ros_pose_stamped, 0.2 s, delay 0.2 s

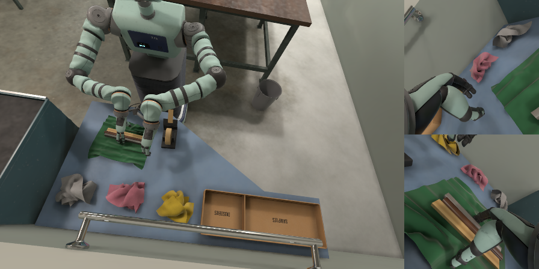R 596 -34 13, -2 0 -100, 99 -10 -2, 81, tips 13 -7 104, 18 86 105, 3 90 105. L 686 115 105, 6 0 -100, -100 0 -6, 31, tips 12 -17 104, 18 -61 105, 3 -61 105. Base. Camera 961 297 875, -44 5 -90, -12 99 11
right_pose: {position: {x: 0.5960, y: -0.0337, z: 0.0131}, orientation: {x: -0.742, y: -0.670, z: 0.008, w: 0.010}}
right_gripper: {position: 0.0806}
right_thumb: {thumb_x: 0.0126, thumb_y: -0.0072, thumb_z: 0.1042}
right_index: {index_x: 0.0179, index_y: 0.0857, index_z: 0.1054}
right_middle: {middle_x: 0.0034, middle_y: 0.0901, middle_z: 0.1048}
left_pose: {position: {x: 0.6859, y: 0.1150, z: 0.1052}, orientation: {x: -0.707, y: 0.706, z: -0.021, w: 0.021}}
left_gripper: {position: 0.0314}
left_thumb: {thumb_x: 0.0122, thumb_y: -0.0173, thumb_z: 0.1043}
left_index: {index_x: 0.0178, index_y: -0.0613, index_z: 0.1052}
left_middle: {middle_x: 0.0034, middle_y: -0.0613, middle_z: 0.1053}
base: {forward: 0.0000, left: 0.0000, turn_left: 0.000}

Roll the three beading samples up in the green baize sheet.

right_pose: {position: {x: 0.5956, y: -0.0353, z: 0.0337}, orientation: {x: -0.742, y: -0.670, z: 0.006, w: 0.004}}
right_gripper: {position: 0.0733}
right_thumb: {thumb_x: 0.0127, thumb_y: -0.0047, thumb_z: 0.1044}
right_index: {index_x: 0.0177, index_y: 0.0840, index_z: 0.1055}
right_middle: {middle_x: 0.0034, middle_y: 0.0841, middle_z: 0.1054}
left_pose: {position: {x: 0.6770, y: 0.1114, z: 0.1063}, orientation: {x: -0.707, y: 0.707, z: -0.021, w: 0.021}}
left_gripper: {position: 0.0316}
left_thumb: {thumb_x: 0.0124, thumb_y: -0.0179, thumb_z: 0.1044}
left_index: {index_x: 0.0177, index_y: -0.0606, index_z: 0.1052}
left_middle: {middle_x: 0.0034, middle_y: -0.0607, middle_z: 0.1052}
